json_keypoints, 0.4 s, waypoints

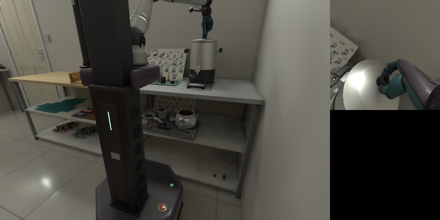R 701 -228 1133, 16 0 -99, 99 0 16, 27, tips 15 26 124, 23 69 125, 6 68 125, -10 43 56, -22 42 51. Base. Camera -598 -419 1044, 86 35 -37, 37 -93 -2
{"arm": {"points": [682.6, -228.6, 1251.3, 677.9, -228.3, 1129.1, 724.6, -228.2, 1136.4], "thumb": [14.7, 26.4, 124.1], "index": [23.4, 68.8, 124.9], "middle": [6.0, 68.5, 124.9], "ring": [-10.3, 42.7, 56.1], "little": [-21.9, 41.6, 50.7]}, "base": [0.0, 0.0, 0.000]}

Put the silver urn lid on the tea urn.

{"arm": {"points": [684.2, -228.6, 1239.7, 686.1, -228.3, 1118.7, 718.2, -228.0, 1123.5], "thumb": [17.6, 54.4, 114.1], "index": [21.6, 55.2, 121.1], "middle": [5.8, 54.9, 120.0], "ring": [-10.7, 42.2, 55.8], "little": [-21.5, 41.6, 50.6]}, "base": [0.1, -0.2, 0.000]}
